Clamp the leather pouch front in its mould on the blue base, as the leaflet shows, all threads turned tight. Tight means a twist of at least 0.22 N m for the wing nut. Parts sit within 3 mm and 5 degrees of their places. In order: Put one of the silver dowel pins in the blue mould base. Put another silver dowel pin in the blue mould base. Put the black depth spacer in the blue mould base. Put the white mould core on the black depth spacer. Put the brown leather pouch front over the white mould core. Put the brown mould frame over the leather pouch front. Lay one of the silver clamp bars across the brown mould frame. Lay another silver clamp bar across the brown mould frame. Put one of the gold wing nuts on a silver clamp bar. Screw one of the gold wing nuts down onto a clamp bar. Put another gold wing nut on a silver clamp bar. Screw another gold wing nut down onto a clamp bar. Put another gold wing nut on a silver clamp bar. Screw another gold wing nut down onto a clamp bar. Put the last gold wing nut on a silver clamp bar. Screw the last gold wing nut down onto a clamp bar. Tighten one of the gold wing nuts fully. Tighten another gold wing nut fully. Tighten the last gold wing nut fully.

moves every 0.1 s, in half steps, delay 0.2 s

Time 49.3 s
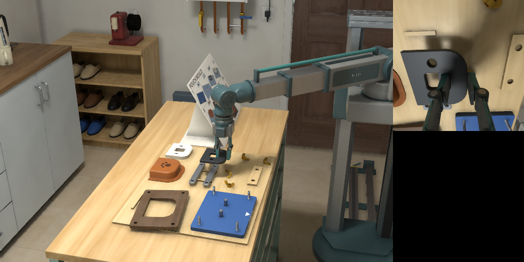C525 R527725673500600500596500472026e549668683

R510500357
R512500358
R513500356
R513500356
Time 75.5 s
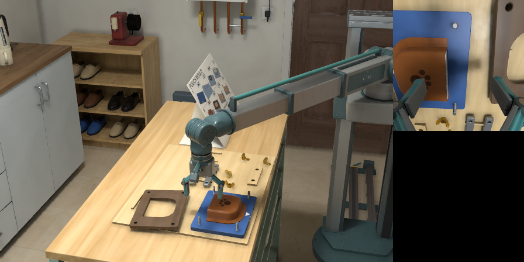C525 R504726609503600499402503521096e525669624

R431514507500494497500
R459512505
hold
hold
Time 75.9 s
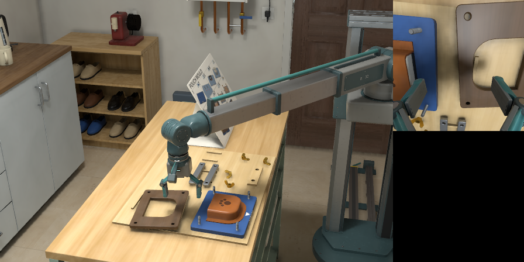C525 R489727611506600499402506516096e508670625

hold
hold
R500500500500500500460
R500500500500500500460
R500500500500500500460
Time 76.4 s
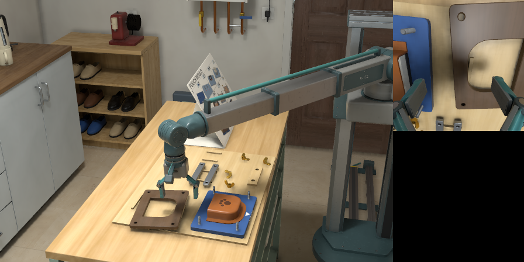C525 R488728611506600499401506516096e505671625

R500500500500500500460
R500500500500500500465
hold
hold
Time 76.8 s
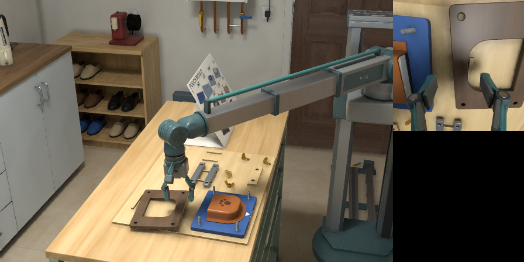C525 R488728611506600499401506516060e505671625

hold
R498506499
R496518499502498501500
R496530499
R497538500
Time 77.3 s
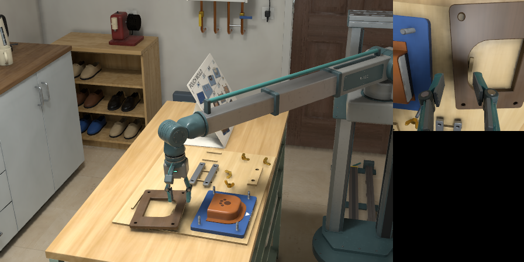C525 R488728611506600499401506516046e505671625

R498538499
R500532500
R500522500
hold
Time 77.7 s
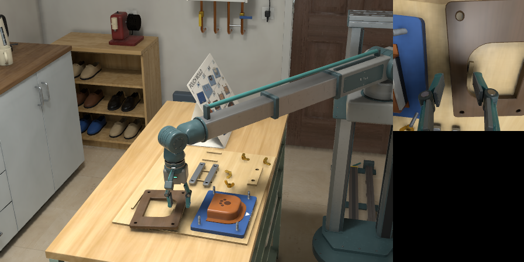C525 R487734611505600500401505515046e505675625

R500504500
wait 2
R500500500500500500460
R500500500500500500460
R500500500500500500460
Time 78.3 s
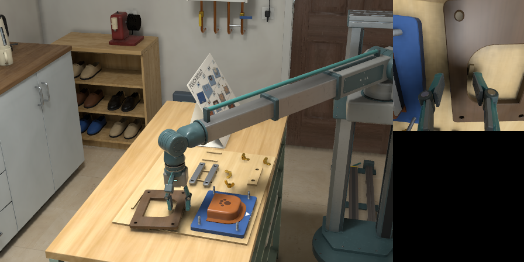C525 R487736611505600500401505515046e505678625

hold
R500500500500500500463
hold
hold
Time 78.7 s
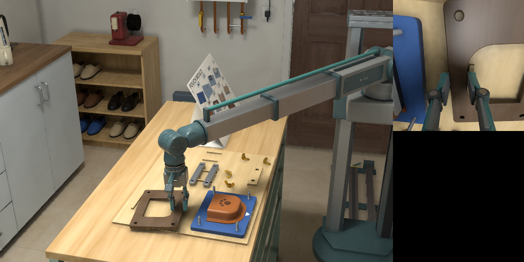C525 R487736611505600500401505515028e505678625

hold
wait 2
R500474500
R506448499
R526422494
